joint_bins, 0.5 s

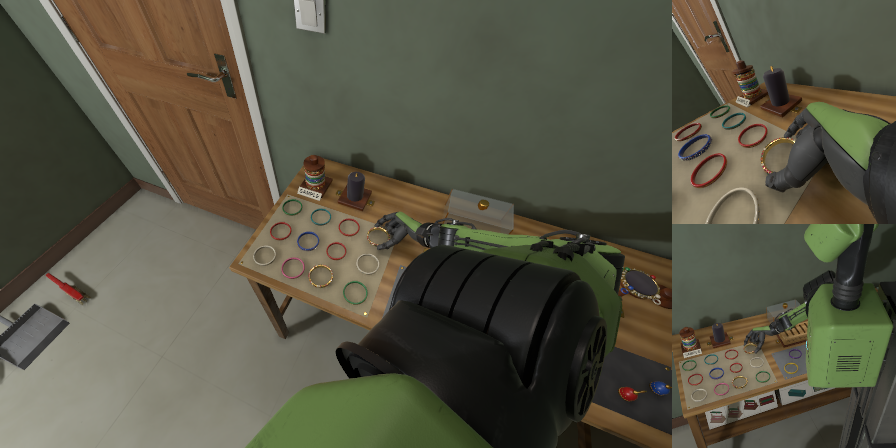R joints -34 54 74 15 113, 342 -495 20, 49 51 -71, 72 -70 -1, 41, tips 17 9 125, 15 86 126, 6 44 66, -10 41 59. Torso joints 772. Base. Head -46 54. Camera 101 -54 736, 41 -43 -80, -72 -69 0

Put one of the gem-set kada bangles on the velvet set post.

131 168 145 105 173 71 128 128 128 128 128 128 128 128 128 128 128 128 128 128 128 128 128 128
